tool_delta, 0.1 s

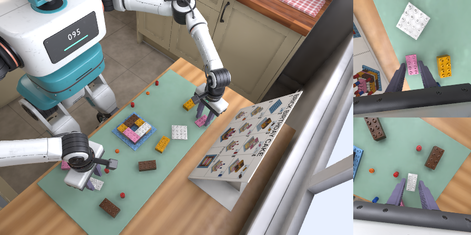R -181 809 245, 0 100 0, -32 0 -95, 40. L 213 839 533, 0 100 0, -67 0 74, 40. Base. Camera 866, 10 84 53, 99 -12 0

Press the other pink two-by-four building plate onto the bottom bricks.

L500500500500500500460 B500500500
